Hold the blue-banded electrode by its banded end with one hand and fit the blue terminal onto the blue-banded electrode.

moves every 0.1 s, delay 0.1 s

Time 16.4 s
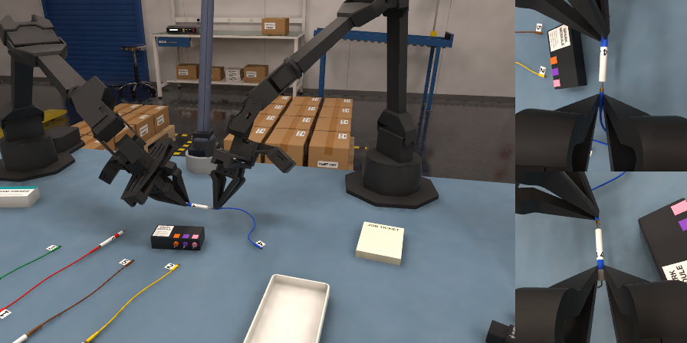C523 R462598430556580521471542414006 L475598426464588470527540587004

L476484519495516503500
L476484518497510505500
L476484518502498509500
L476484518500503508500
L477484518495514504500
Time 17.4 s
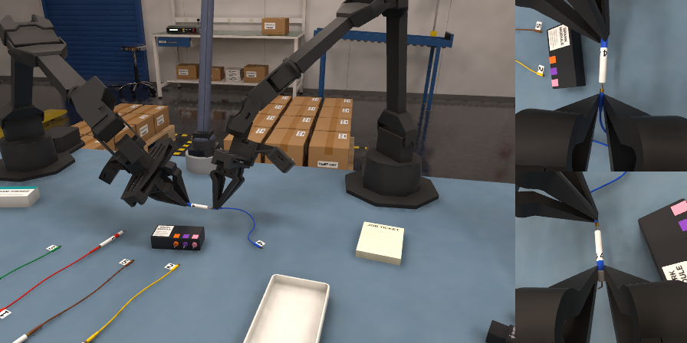C523 R462598430556580521471542414006 L475598427464589471527540588004

L477483517502498510500
R515481500 L477483516500502508500
L477483516495514504500
L477484517495514504500
L477484517499506507500
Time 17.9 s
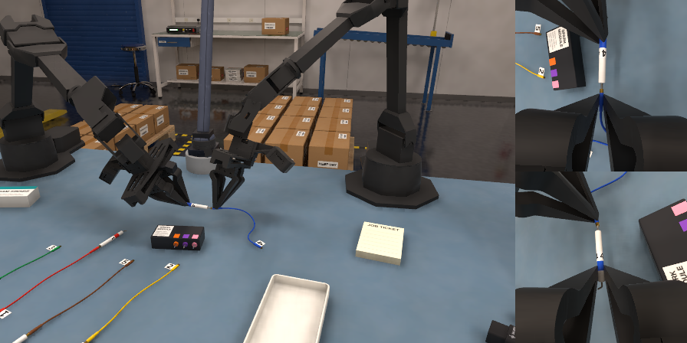C523 R462598430556580521471542414006 L475598427464589470531541586004

L477484517502501509500
hold
L477484517500503508500
hold
hold
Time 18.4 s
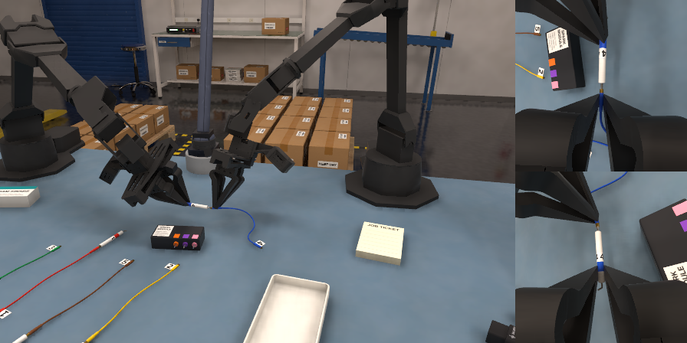C523 R462598430556580521471542414006 L475598427464589471528540587004

L476484517502500509500
L475484518503498510500
L475484518499507507500
L475483518494517503500
L475483518497511505500
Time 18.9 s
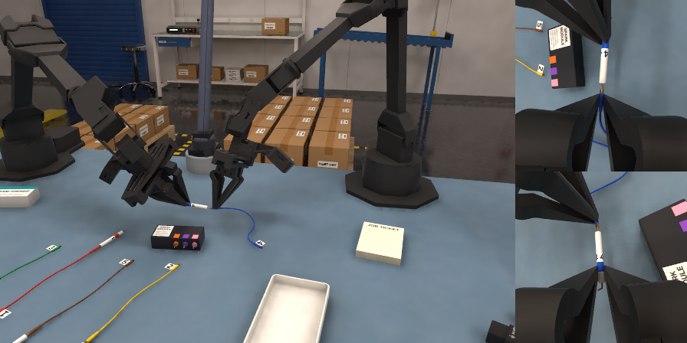C523 R462598430556580521471542414006 L475598427464589470525540588004

L475483518502499509500
L476484518500503508500
L476483518496513505500
L476483517498509506500
L476483518503499510500
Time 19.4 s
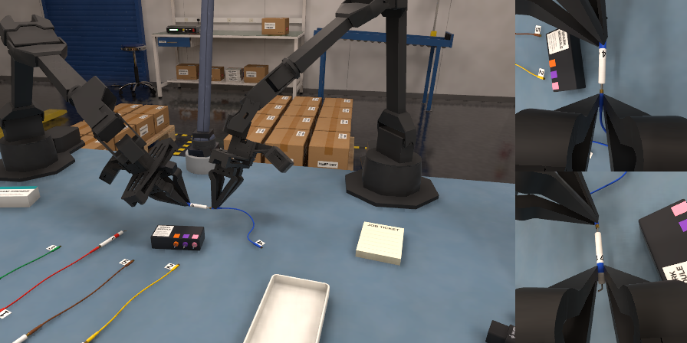C523 R462598430556580521471542414006 L474598427464588470530541586004

L476483517501503508500
L477483517495513505500
L477483516495513505500
L477483516499505507500
L477484517501501508500
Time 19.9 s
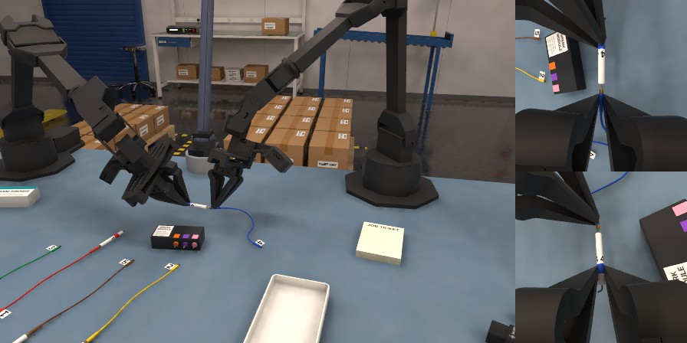C523 R463598430556580521471542414006 L474598427464588470532542585004

hold
hold
hold
R516480501 L475483519502500509500
L473483520503498510500
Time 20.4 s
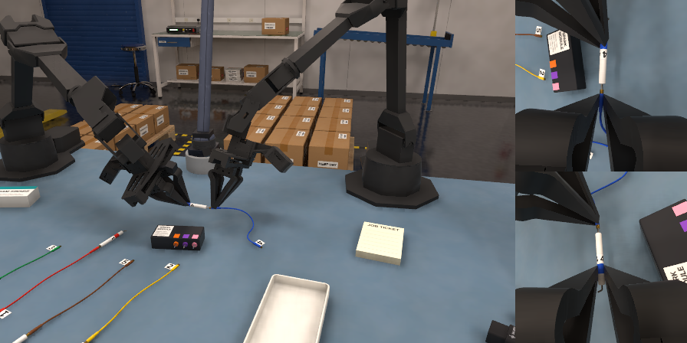C523 R462598430556580521471542414006 L474598427464588470528541587004

R517480501 L473483520499507507500
L473482520494518504500
L474482519497511506500
L475482520503499510500
L476483520501503508500
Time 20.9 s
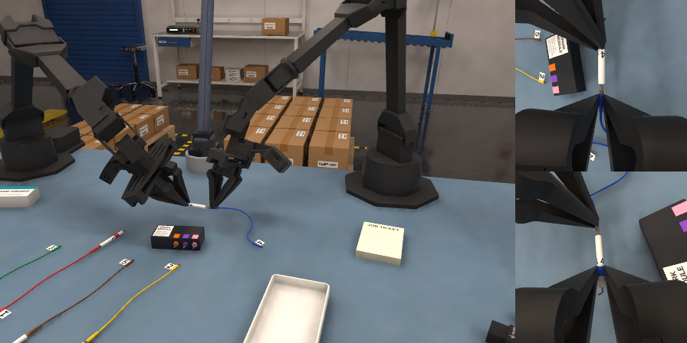C523 R462598430556580521471542414006 L473598427464588470530541586004

L476482519495514505500
L476482519495514505500
L476482519499506507500
L476483520502502509500
hold
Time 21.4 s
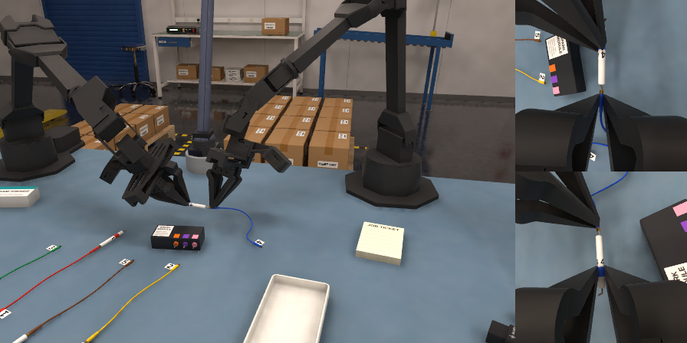C523 R463598430556580521471542414006 L473598427464588470531542585004

L476482519500504508500
hold
hold
R515480500 L476483518503496510500
R515481500 L475483518506491511500
R514481500 L475484517498507506500
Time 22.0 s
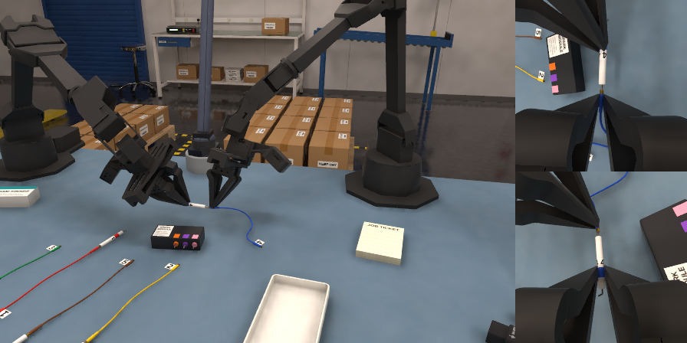C523 R463598430556580521471542414006 L473598428463588470526540588004

L476483517490525500500
L476483517495515504500
L477483518505494511500
L477484518502500508500
L477484517493518503500
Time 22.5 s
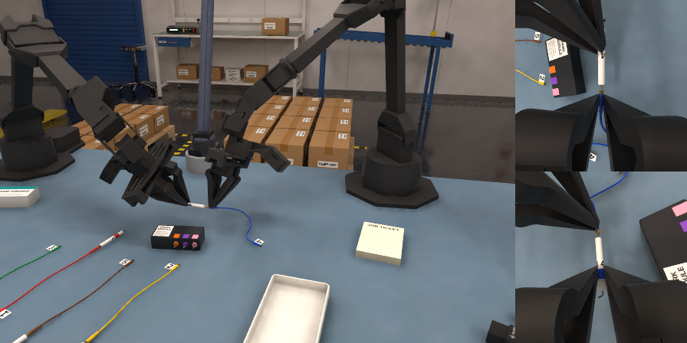C523 R463598430556580521471542414006 L473598428464588470527540587004

L478484517497511505500
L478484518505493511500
L478484518502500508500
L478484517493520502500
L478484517493520502500
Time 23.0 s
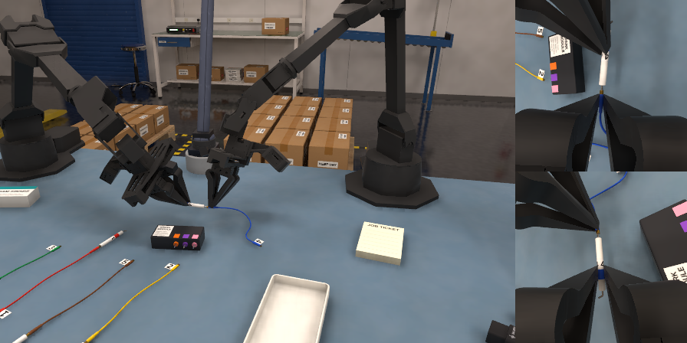C523 R463598430556580521471542414006 L473598428464588470523539589004

R514481500 L478484517499505507500
L478484517503496510500
hold
hold
R511483498498501495500 L481486513500503506500
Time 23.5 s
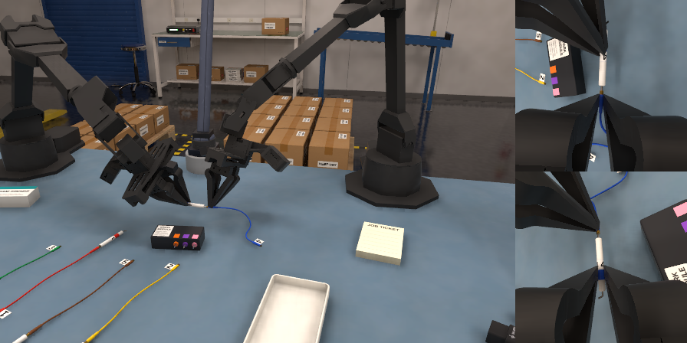C523 R463598430556580521471542414006 L472598428464588470528541587004

R507485497498501496500 L484488509500502504500
R504487496498501497500 L488490504500501503500
R501489495499501498500 L491492501500500502500
L492492500
hold
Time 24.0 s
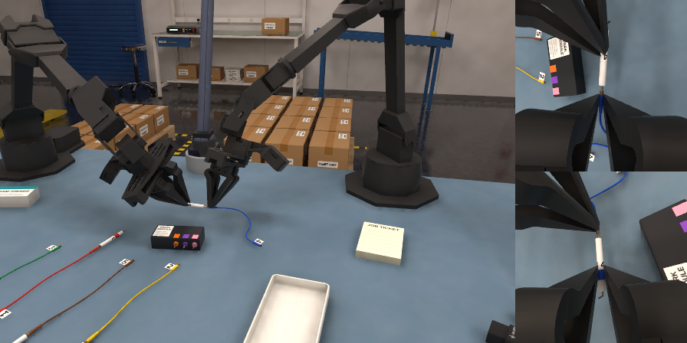C523 R462598430556580521471542414006 L472598428464589470528540587004

hold
R502489495498501498509
hold
hold
hold
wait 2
